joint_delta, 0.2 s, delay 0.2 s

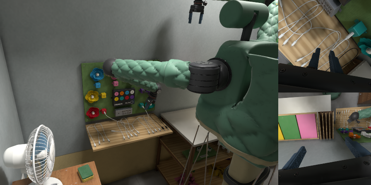R joints -19 136 40 101 -46 93 -144, 660 -339 883, 0 0 -100, 0 100 0, 110. L joints 85 23 -118 103 57 -71 -60, 731 24 170, 31 15 -94, 47 -88 1, 25. Torso joints 901. Base. Camera -402 910 906, 76 -53 -38, -56 -83 5

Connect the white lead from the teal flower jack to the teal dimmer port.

R501499500500500500500500 L461552566502618466729500 B500500500
